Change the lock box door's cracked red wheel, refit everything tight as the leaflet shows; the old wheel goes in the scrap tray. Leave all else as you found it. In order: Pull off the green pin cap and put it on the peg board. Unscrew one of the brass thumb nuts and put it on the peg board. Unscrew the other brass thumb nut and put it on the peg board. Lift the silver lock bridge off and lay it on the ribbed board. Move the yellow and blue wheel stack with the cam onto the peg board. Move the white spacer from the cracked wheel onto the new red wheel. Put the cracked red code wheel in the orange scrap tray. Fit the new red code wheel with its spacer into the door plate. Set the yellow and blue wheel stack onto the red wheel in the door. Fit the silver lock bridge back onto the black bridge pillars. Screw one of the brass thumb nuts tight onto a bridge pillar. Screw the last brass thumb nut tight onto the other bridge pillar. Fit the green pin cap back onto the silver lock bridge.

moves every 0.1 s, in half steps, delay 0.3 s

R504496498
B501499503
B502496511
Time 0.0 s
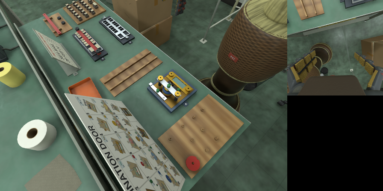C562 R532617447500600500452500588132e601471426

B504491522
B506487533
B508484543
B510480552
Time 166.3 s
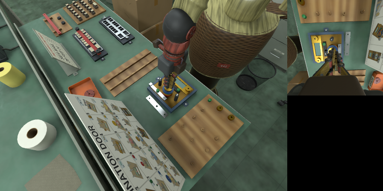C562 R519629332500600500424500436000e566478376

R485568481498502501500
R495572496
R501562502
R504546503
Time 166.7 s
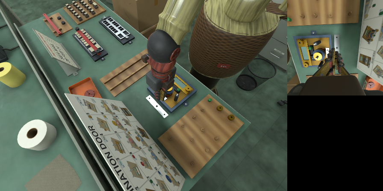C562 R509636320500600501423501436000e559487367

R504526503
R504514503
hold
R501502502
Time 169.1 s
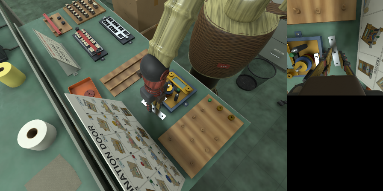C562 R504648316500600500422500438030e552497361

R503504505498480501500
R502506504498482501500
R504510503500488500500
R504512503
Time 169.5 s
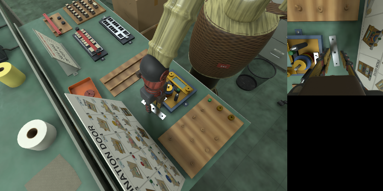C562 R504649316500600500428500431037e552497361

R503510501
R501504502500502500463
hold
R504502503500500500500
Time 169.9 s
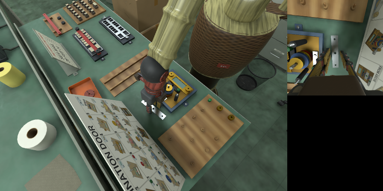C562 R505652317500600500433500426037e551499361

hold
R504502503
hold
hold
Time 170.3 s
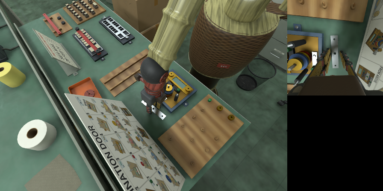C562 R504652316500600500433500426030e551499360

hold
hold
R504476503
R504450503
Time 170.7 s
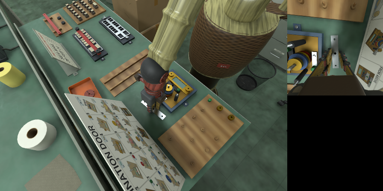C562 R504652317500600500433500426025e551499360

R501422502500502500500
R505408504500504500500
R513406511500506500500
R522416520500508500500
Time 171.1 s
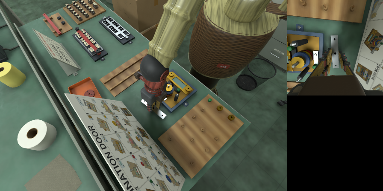C562 R504648317500600500433500426025e553496362

R540442540500510500500
R554466557502510499500
R561486565502510499500
R557498562502508499500
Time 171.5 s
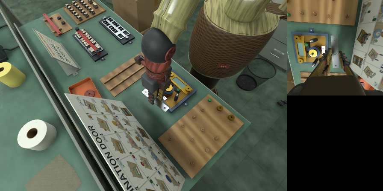C562 R508628320499600499429499430025e562481372

R545514548502506499500
R527520529
R513516511500502500500
R506508503
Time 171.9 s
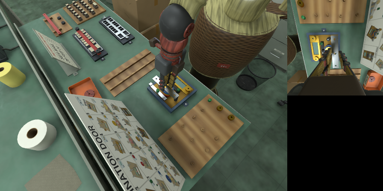C562 R518626332499600500425499434025e568476378

R504500503500500500500
hold
hold
R501496502
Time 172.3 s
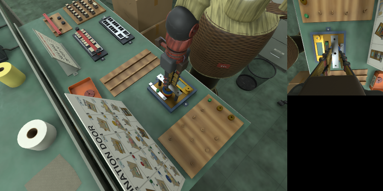C562 R522630335500600500423500436025e569476378

hold
hold
R502498499500502500500
R502502499
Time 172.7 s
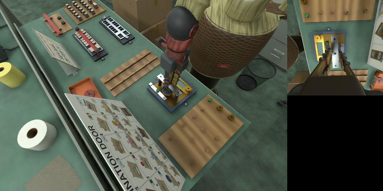C562 R522630336500600500424500436025e568476378

R501508502
R501512502
R503510501
R503504501
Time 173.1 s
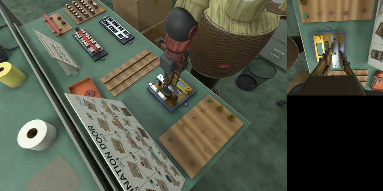C562 R522631335500600500423500436025e568477377

R501500502
hold
hold
R503496501
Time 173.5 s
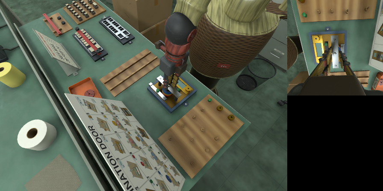C562 R522633335500600500423500436025e567479377

hold
R503500501
R503504501
R501504502
R501502502500500500510
hold
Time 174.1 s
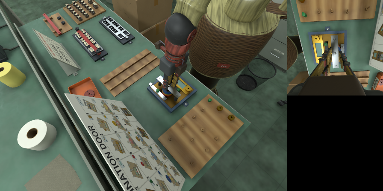C562 R522634335500600500423500436025e566479376

R503498501
hold
hold
hold
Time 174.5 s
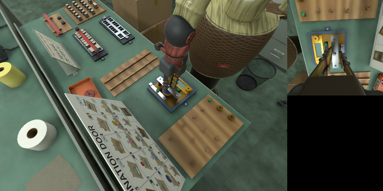C562 R522635336500600500423500436026e566479376

hold
hold
R501488502
R501478502
R503468501
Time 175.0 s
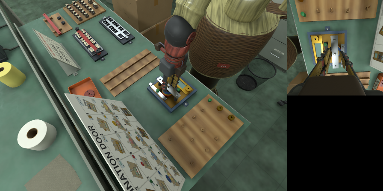C562 R522635335500600500423500436035e566479376

R509464500500502500500
R528460489500510500500
R553464476500518500500
R576478463500526500500
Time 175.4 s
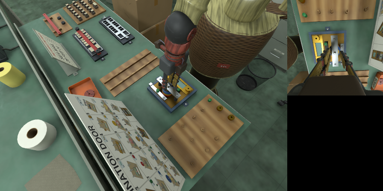C562 R522630335500600500423500436035e569476378

R591494457500528500500
R596504454500530500500
R597508456499530498500
R597510456499530498500
